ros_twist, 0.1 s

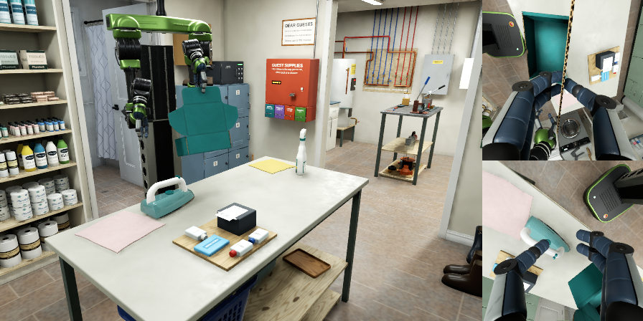R 461 -321 325, 0 0 -100, -82 57 0, 40, tips 0 -29 146, 12 28 146, -12 28 146. L 507 -19 524, 21 -1 -98, 97 -8 21, 0, tips 0 8 144, 12 -6 146, -12 -6 146. Base. Camera 1943 -832 671, -77 56 -29, 59 81 0

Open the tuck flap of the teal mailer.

right_twist: {linear: {x: 0.000, y: 0.000, z: 0.000}, angular: {x: 0.00, y: 0.00, z: 0.00}}
right_gripper: {position: 0.040}
right_thumb: {thumb_x: 0.000, thumb_y: 0.000, thumb_z: 0.000}
right_index: {index_x: 0.000, index_y: 0.000, index_z: 0.000}
right_middle: {middle_x: 0.000, middle_y: 0.000, middle_z: 0.000}
left_twist: {linear: {x: 0.000, y: 0.000, z: 0.000}, angular: {x: 0.00, y: 0.00, z: 0.00}}
left_gripper: {position: 0.000}
left_thumb: {thumb_x: 0.000, thumb_y: 0.000, thumb_z: 0.000}
left_index: {index_x: 0.000, index_y: 0.000, index_z: 0.000}
left_middle: {middle_x: 0.000, middle_y: 0.000, middle_z: 0.000}
cmd_vel: {linear: {x: 0.000, y: 0.000}, angular: {z: 0.00}}
